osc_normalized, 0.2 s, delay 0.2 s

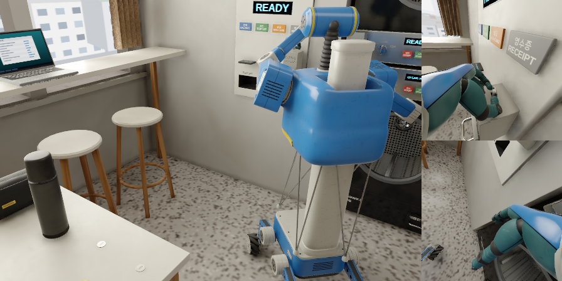R 385 -267 77, -21 0 -98, 98 0 -21, 96, tips 15 -12 123, 21 106 124, 4 106 125. L 753 -131 346, 53 -49 -70, -68 -73 0, 11, tips 17 -28 107, 18 -64 108, 6 -45 66. Base. Camera -1215 658 679, 90 -13 -42, -14 -99 0

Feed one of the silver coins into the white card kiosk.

[0.000, 0.000, 0.000, 0.000, 0.000, 0.000, -1.00, 0.000, 0.000, 0.000, 0.000, 0.000, 0.000, 0.000, 0.000, 0.000, 0.002, -0.001, -0.034, 0.002, 0.008, 0.000, 0.86, 0.000, 0.000, 0.000, 0.000, 0.000, 0.000, 0.000, 0.000, 0.000, 0.000, 0.000, 0.000]
